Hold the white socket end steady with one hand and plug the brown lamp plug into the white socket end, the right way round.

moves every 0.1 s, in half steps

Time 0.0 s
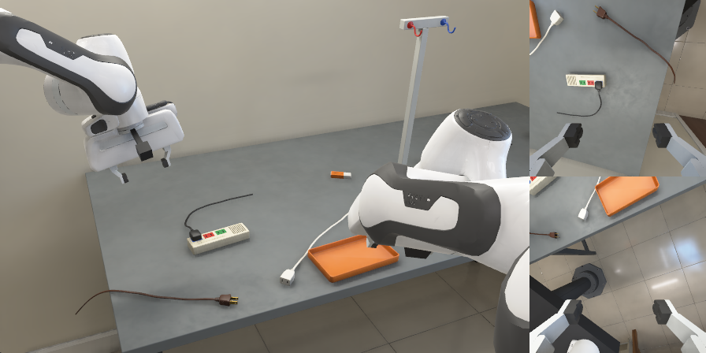C528 R556623421487592537599514501080e552547288 L438627489524597492412517455080e356530410

hold
R502498500
R508492503498502498500
R519478506498506491500e480484509
R528464511498510487500e463472513
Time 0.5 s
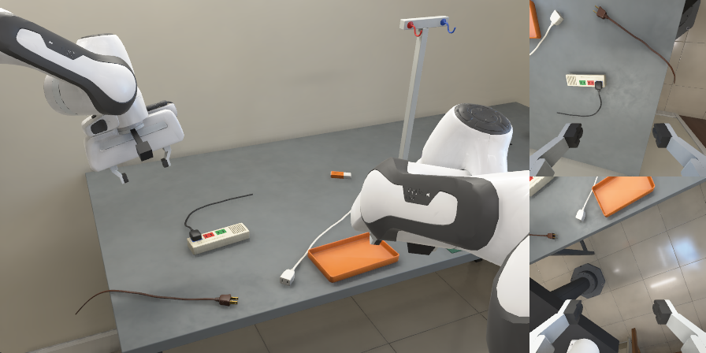C528 R558621421490592537599511499080e550546289 L438627489524597492412517455080e356530410

R536450517497514485500e454466520
R539440521493516480500e444462530
R533430529492516476500e432458540
R523428539493518474500e423458555 L500500500
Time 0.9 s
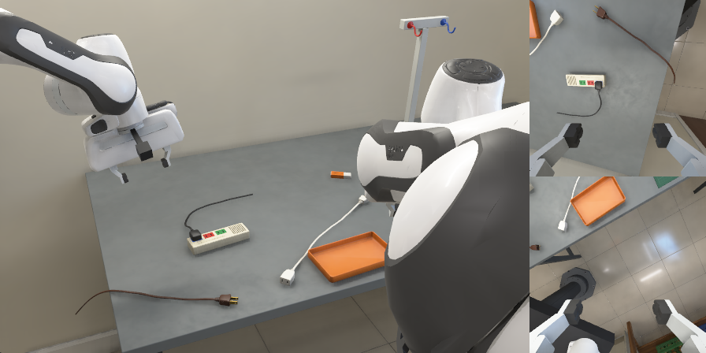C528 R566608426507594534599497487080e538538295 L438627489524597492412517455080e356530410

R511434549490518476500e418462570
R495446560488518475500e417470586
R476466573486516477500e421480599
R458494584483514483500e426492612
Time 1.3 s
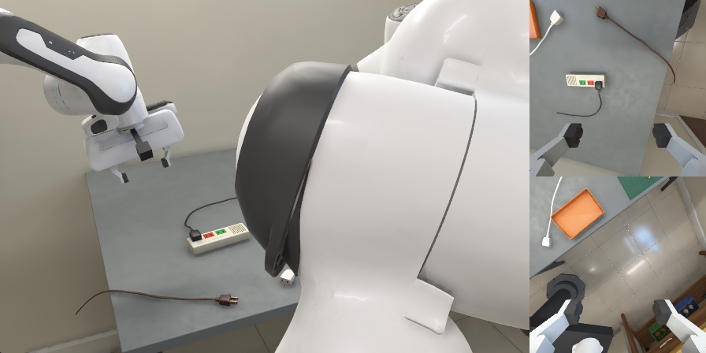C528 R567597436525593525595481476080e520531313 L438627489524597492412517455080e356530410

R446524592482512487500
R435558596481512492500
R428590592480510500500e466538628
R424616583479508506500e485550623
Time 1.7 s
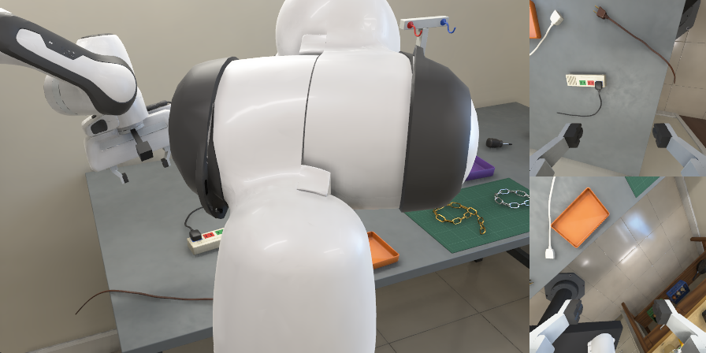C528 R554604456534594509591470470080e509536340 L438627489524597492412517455080e356530410

R426636572479510512500e502562618
R422646561478510518500e511568608
R427638543479512525500e521572593
R431630532483512527500e528572578
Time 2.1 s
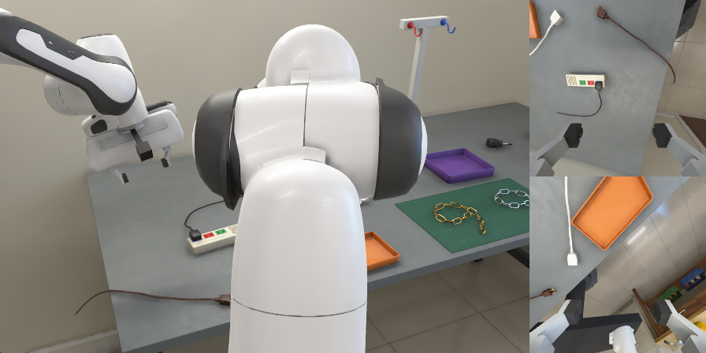C528 R535637472520597488592477467080e511550364 L438627489524597492412518455080e356530410

R435618522485512528500e533570563
R440598515487512528500e533564551
R451578511489512526500e533558539
R460562507491512525500e531548530
